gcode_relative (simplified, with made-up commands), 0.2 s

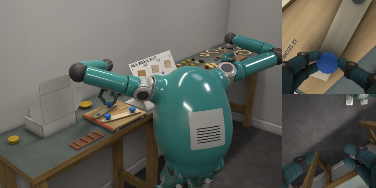R 318 -398 168, 0 0 -100, 0 100 0, 49, tips 0 -34 146, 12 32 147, -12 32 147. L 338 366 61, -1 0 -100, 37 93 -1, 27, tips 0 22 145, 12 -21 146, -12 -23 147. Base. Camera -1369 655 865, 88 -25 -40, -28 -96 0

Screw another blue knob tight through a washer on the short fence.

T1 G91 G1 X0.0 Y0.0 Z0.0 A0.0 B0.0 C0.0 S49.2
T2 G91 G1 X0.4 Y0.9 Z-5.4 A-0.2 B-0.5 C-18.2 S12.1
T2 M100 (thumb) 0.0 4.2 2.5
T2 M100 (index) 0.0 -3.3 1.6
T2 M100 (middle) 0.0 -4.1 1.8
